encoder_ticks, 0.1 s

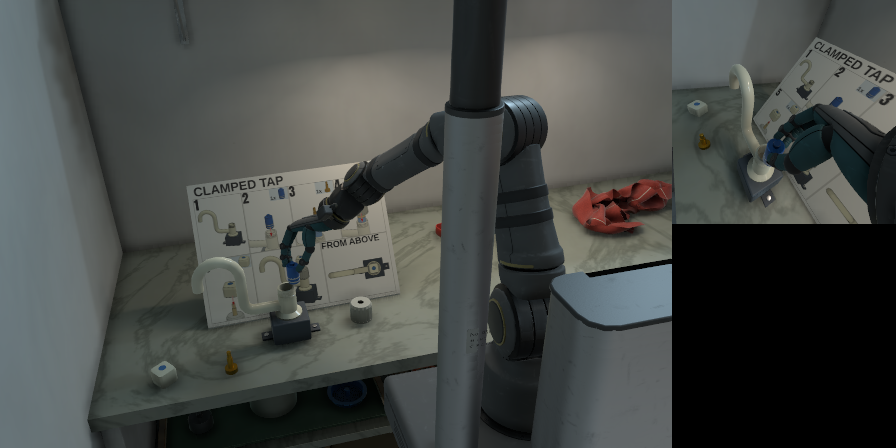R joints 4 16 32 112 48 27 -40, 426 292 161, -26 38 -89, 82 57 0, 17, tips 12 23 104, 20 54 105, 5 53 104. Torso joints 514. Base. Camera -541 378 742, 87 -16 -46, -20 -98 -6
2098,2235,2411,3326,2598,2351,1590,17,12,23,104,20,54,105,5,53,104,514,0,0,2048

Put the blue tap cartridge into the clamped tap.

2071,2269,2414,3299,2582,2334,1599,3,15,34,101,19,45,103,5,51,104,514,0,0,2048
